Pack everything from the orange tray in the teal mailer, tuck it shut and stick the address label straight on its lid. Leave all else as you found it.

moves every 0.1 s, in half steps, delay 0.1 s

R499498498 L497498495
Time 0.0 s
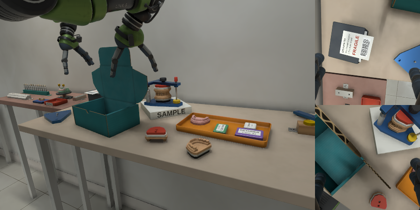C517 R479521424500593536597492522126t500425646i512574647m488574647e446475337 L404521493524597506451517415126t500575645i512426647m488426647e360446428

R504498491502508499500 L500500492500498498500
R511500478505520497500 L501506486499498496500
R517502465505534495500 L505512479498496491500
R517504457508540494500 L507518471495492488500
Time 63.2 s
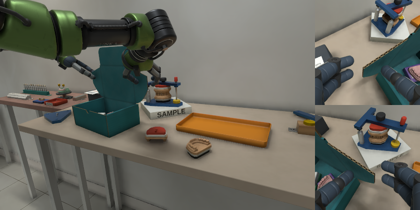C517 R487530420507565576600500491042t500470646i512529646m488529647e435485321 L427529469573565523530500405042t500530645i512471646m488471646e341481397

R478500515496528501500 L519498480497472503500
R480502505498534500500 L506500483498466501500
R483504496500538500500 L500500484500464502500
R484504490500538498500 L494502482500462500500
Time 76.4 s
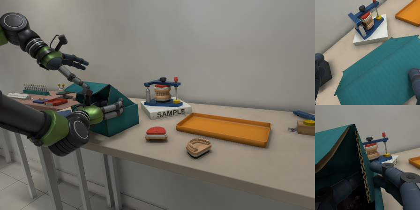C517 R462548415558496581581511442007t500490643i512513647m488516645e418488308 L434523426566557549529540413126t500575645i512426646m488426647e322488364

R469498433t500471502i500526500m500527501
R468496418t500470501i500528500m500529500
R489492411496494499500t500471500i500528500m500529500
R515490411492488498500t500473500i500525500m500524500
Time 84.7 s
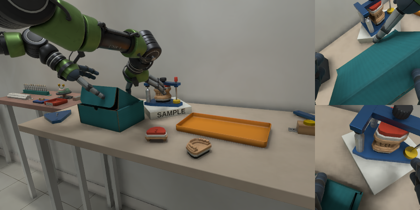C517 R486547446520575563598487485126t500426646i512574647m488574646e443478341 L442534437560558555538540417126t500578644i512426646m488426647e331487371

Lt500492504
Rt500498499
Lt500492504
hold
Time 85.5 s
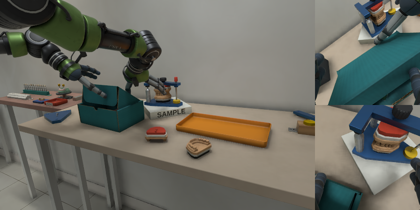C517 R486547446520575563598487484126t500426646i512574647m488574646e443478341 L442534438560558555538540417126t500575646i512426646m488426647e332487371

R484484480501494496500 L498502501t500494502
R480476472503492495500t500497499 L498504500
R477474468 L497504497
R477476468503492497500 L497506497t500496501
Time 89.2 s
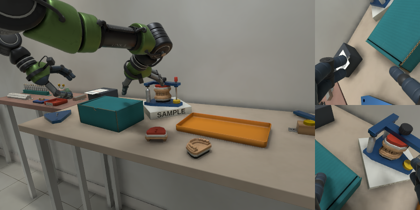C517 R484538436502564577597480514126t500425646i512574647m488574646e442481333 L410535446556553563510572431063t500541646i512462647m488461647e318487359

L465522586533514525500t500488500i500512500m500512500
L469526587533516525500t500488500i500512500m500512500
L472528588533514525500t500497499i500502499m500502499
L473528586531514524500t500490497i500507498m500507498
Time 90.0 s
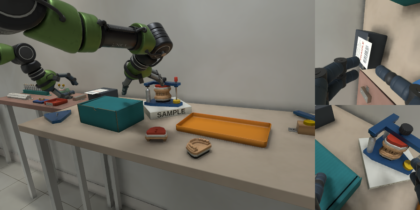C517 R484538436502564577597480514126t500425646i512574647m488574646e442481334 L400543475555543571478590462023t500520644i512481646m488480646e327488370

L496502507t500496500i500503500m500504500
Lt500508503i500495502m500495502
Lt500505502
R499498498 Li500496501
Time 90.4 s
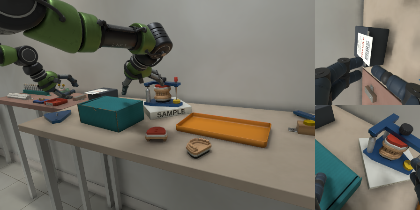C517 R484538436502564577597480514126t500425646i512574647m488574646e442481334 L399544479555543572474590466013t500515644i512485645m488485645e328488372

L500500500t500498501i500502501m500502501
L509512513t500496498i500503499m500503499
L518528527t500497500i500503500m500503500
L529542542t500494498i500504499m500504499
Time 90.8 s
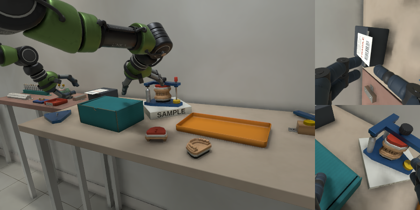C517 R484538436502564577597480514126t500425646i512574647m488574646e442481333 L399545479555543572475590466017t500517645i512484646m488483646e329487373

L535546550t500489496i500508497m500508497
L536536548t500499500i500501500m500501500
L533524543500498500500t500505502i500498501m500498501
L528512538t500507503i500496502
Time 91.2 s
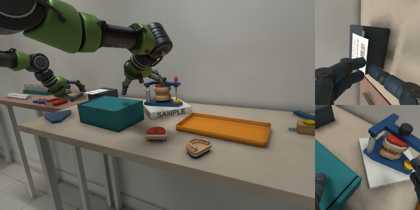C517 R484538436502564577597480514126t500425646i512574647m488574646e442481333 L405552487555543572475590466003t500509643i512489645m488489645e335486383

L523506530m500498501
L514500520
hold
hold
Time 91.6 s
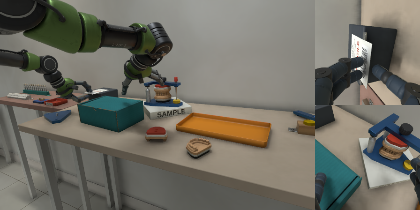C517 R484538436502564577597480514126t500425646i512574647m488574646e442481333 L409554493554542572475591466014t500516645i512486646m488485646e340484390

L500498500
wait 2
Lt500495500i500505500m500504500
hold
Lt500495500i500505500m500505500
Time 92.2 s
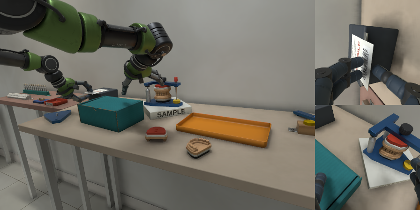C517 R484538436502564577597480514126t500425646i512574647m488574646e442481333 L410554494554543572475590466012t500515645i512486647m488486646e340483391

Lt500495500i500505500m500505500
Lt500495500i500505500m500505500
Lt500495500i500505500m500505500
L498492500t500498499i500502499m500501499
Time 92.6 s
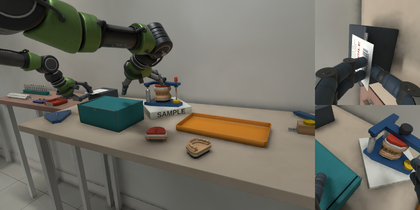C517 R484538436502564577597480514126t500425646i512574647m488574646e442481333 L410554493554543572475590466001t500510646i512491647m488491647e340483391

L500482502498500501500t500497498i500503498m500502498
L501466502495500505500t500497498
L501452502492500506500t500496498i500504498m500504499
L501440502492500506500t500496499i500503499m500503500
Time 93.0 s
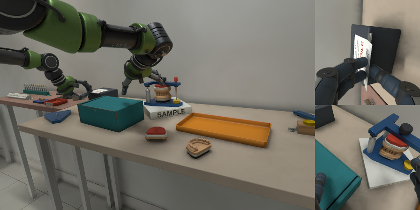C517 R484538436502564577597480514126t500425646i512574647m488574646e442481333 L410551494554544572474590464000t500508645i512492647m488492646e340483391

L501434504490500506500
L503434505490500506500
L503440505492500506500
L503456503495500505500
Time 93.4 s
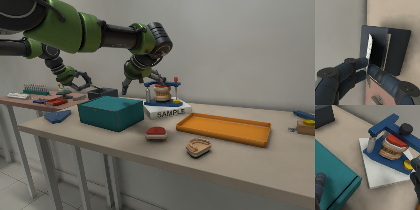C517 R484538436502564577597480514126t500425646i512574647m488574646e442481333 L410541495552550569471587460000t500507645i512493646m488493647e340483391

hold
L500490500
hold
hold
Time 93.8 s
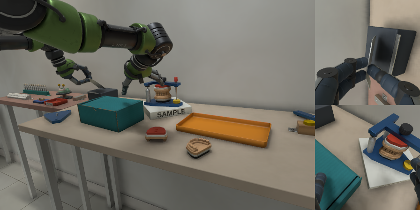C517 R484538436502564577597480514126t500425646i512574647m488574646e442481333 L411536495551553568469585457000t500507645i512493646m488493647e341483392

hold
hold
hold
L509488482
L522478462
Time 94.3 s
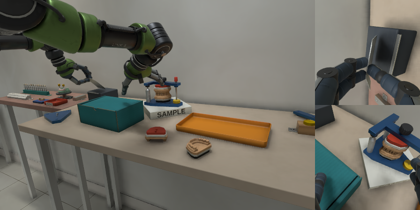C517 R484538436502564577597480514126t500425646i512574647m488574646e442481333 L411536495551553568469585457000t500507645i512493646m488493647e341483392

L539476431500498500500
L555480408
L566486390500498500500
L569488385500498500500
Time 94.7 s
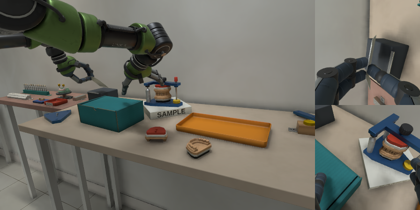C517 R484538436502564577597480514126t500425646i512574647m488574646e442481333 L418532484550553569469585457000t500507645i512493646m488493647e341484387

L570492383500496500500
L571492386
L571496384
L571496384500498498500
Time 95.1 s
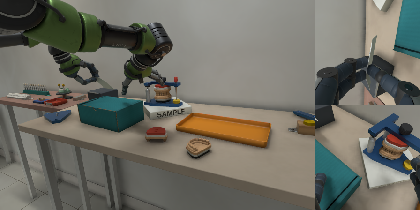C517 R484538436502564577597480514126t500425646i512574647m488574646e442481333 L430531464548553570470585457000t500507645i512493646m488493647e340486379

L571502384
L570508389498496500500
L557520409i500502500m500504499
L542532430
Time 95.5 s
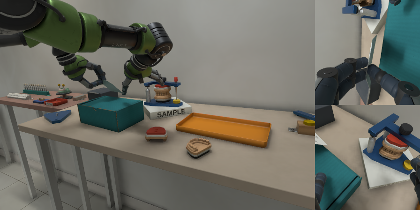C517 R484538436502564577597480514126t500425646i512574647m488574646e442481333 L443532444547553571471585456000t500507645i512493646m488493647e343486376

L517542455498500501500
L499544469493500504500
L489542479488500507500
R494498501 L486538480484502508500
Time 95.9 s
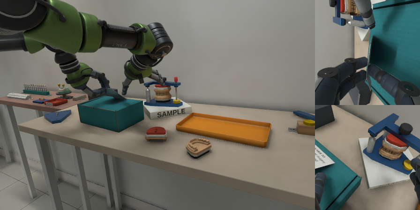C517 R484538436502564577597480514126t500425646i512574647m488574646e442481333 L446539436545556570470583454000t500508646i512493647m488494647e346485374

R481504512 L488536483483502510500
R463510526 L487532485481500512500
R445516538 L492522490486500509500
R438520545
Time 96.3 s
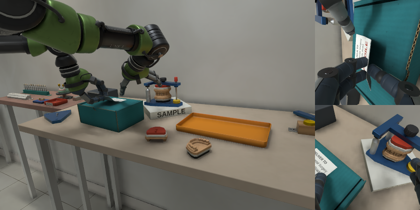C517 R481540439502564577597480514126t500425646i512574647m488574646e442481334 L445545433542565563464576446000t500508646i512493647m488494647e347485375

R444526536
R457528525
R472530512
R482528506
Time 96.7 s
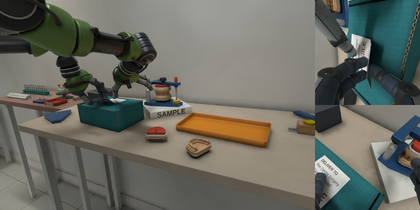C517 R472544445502564577597480514126t500425646i512574647m488574646e439481336 L444546433541567562463574444000t500508646i512493647m488494647e348484376

R491518502
Rt500499500
hold
hold
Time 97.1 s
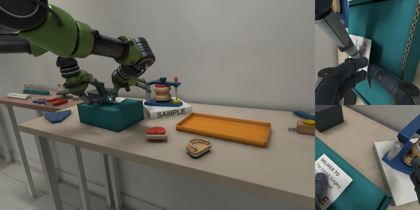C517 R471547445501564577597481514126t500425646i512574647m488574646e440480338 L444547433541567562463574444000t500508646i512493647m488494647e348484376

Rt500499499 Lt500497499m500502499
Lt500499500i500501500m500501500
Lt500501500i500499500m500499500
Lt500502500i500498500m500498500
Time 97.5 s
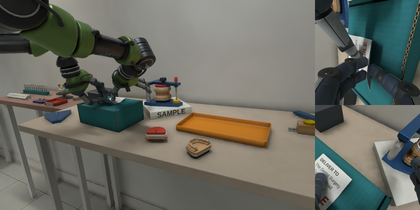C517 R471547445501564577597482514126t500425645i512574647m488574646e440480338 L444547433541567562463574444000t500508646i512493647m488493647e348484376

Lt500504500i500496500m500496500
Lt500504500i500495500m500495500
R497506497 Lt500510499i500490500m500490500
Lt500509499
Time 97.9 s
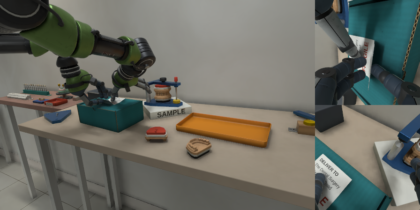C517 R471547445501564577597482514126t500424645i512574647m488574646e440480338 L444547433541567562463574444008t500514647i512489647m488489647e348484376

Rt500501500 Lt500508498
hold
Rt500502501
Lt500500499
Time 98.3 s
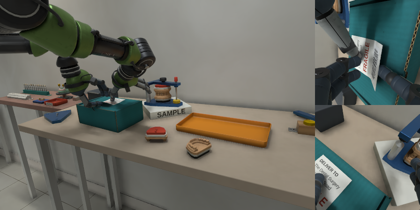C517 R471547445501564577597482514126t500423644i512574647m488574646e440480338 L444546433541567562463574444024t500523645i512482647m488482647e348484376

L497498497t500499500
Rt500503502 Lt500498500
L495498497t500497500
Rt500504502 L495498495t500497500
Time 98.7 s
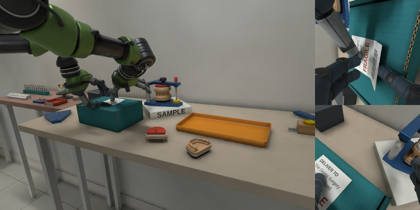C517 R471547445501564577597482514126t500423645i512574647m488574646e440480338 L444546433541567562463574444023t500522645i512481647m488482647e348484376

L495496495t500497500
L493496494
L494496492
Rt500504502 L494496492t500498499
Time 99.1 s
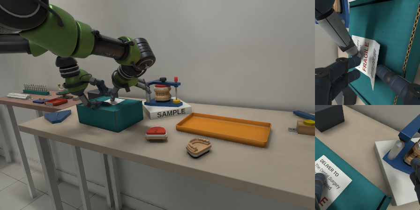C517 R471547445500564577597482515126t500424645i512574647m488574646e440480338 L444546432541567562463574444022t500520646i512481647m488482647e348484376

Rt500505502 L494496492
hold
Rt500506502 Lt500498499
hold
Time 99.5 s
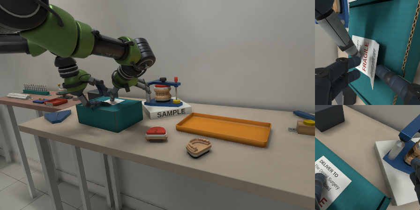C517 R470547445500564577597482515126t500423645i512574647m488574646e440480338 L444546432541567562463574444021t500520645i512481647m488482647e347485375

Rt500506502 Lt500497500
Rt500507502
Lt500498500
Rt500507503 L492498492t500501500
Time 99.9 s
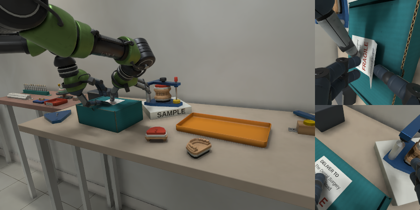C517 R470547445500564577597482515126t500424645i512574647m488574646e440480338 L443546431541567562463574444019t500517645i512481647m488482647e347485375

L484500480
L469502476
L450502484t500501500
L433506498
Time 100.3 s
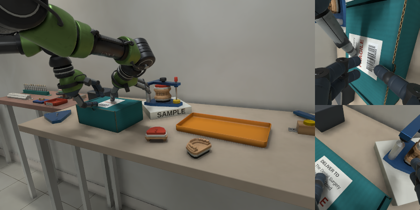C517 R470547445500564577597482515126t500425645i512574647m488574646e440480338 L440546428541567562463574444020t500519645i512481647m488482647e344485374

L423508510500498500500
L426514515
L437520515
L454528513
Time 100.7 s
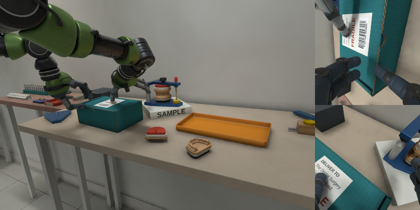C517 R470547445500564577597482515126t500425646i512574647m488574646e440480338 L428548430541567562464574444020t500519645i512481647m488482647e334487371

Rt500505502 L471532509
L484534506
L491532504
R497504497 L495526503
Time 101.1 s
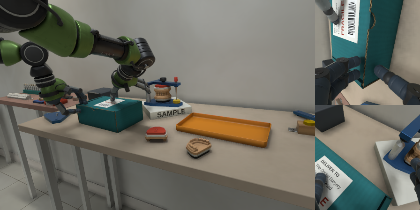C517 R470547445500564577597482515126t500425645i512574647m488574646e440480338 L423553432541567562464574444020t500519645i512481647m488482647e330488369

R489500493
R481498483501504494500t500504502 Li500502499
R478500470503508495500 Lm500503499
R475502459505510495500t500499500 Li500504499m500504499
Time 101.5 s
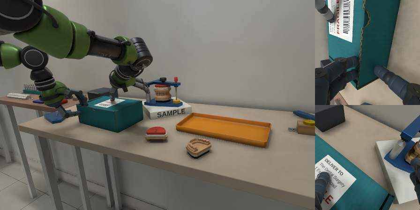C517 R469546444502564577597481513126t500430648i512574647m488574646e438481337 L423555432541566563464575444023t500519645i512479647m488479647e330487369

R473502450507512498500t500497499 Li500505499m500505499
R470504447507512498500t500496498
R470504447507514498500t500495498 Li500506499m500506499
R471502450507514498500t500495498 Lm500507499
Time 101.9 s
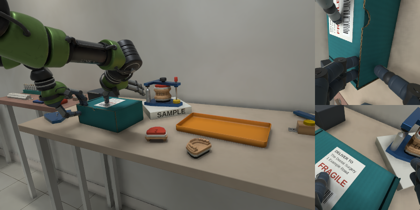C517 R464547436508561579598480505126t500429647i512574647m488574646e431485326 L423555432541566563464575444023t500519645i512479647m488479647e330488369

R473502452507514498500 Li500507498
R478496462507510498500t500497498 Li500507498m500507499
R485488478505506497500t500498499 Li500508498m500508498
R497480505
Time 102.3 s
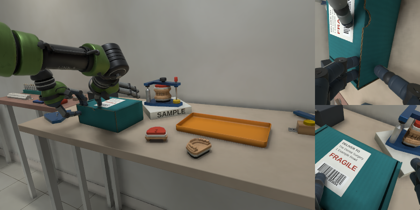C517 R460547429515558580598479497126t500424645i512574647m488574646e424487315 L423555432541566563464575444022t500519645i512480647m488480647e330488369

R508478537t500501500 Li500508498m500508498
R519484566 Li500508498m500508498
R526492589 Lm500509498
R529498593 Li500509498
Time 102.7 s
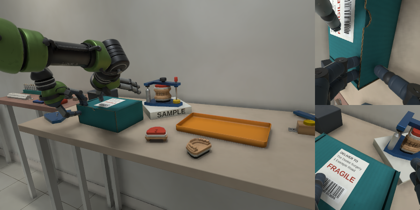C517 R462544435516557581598478496126t500425645i512574647m488574646e425487318 L423555432541566563464575444022t500519645i512480647m488480647e330488369

R527504585 Lm500509498
R522508561
R510514533 Lm500509498
R502514509
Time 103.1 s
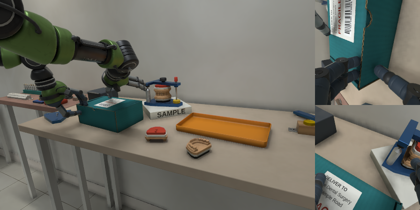C517 R467545449516557581598478496126t500425645i512574647m488574646e433483332 L423555432541566563465575444021t500519645i512481647m488481647e330488369

R492510490
R483504475 Li500509497
R475504461
R467504449
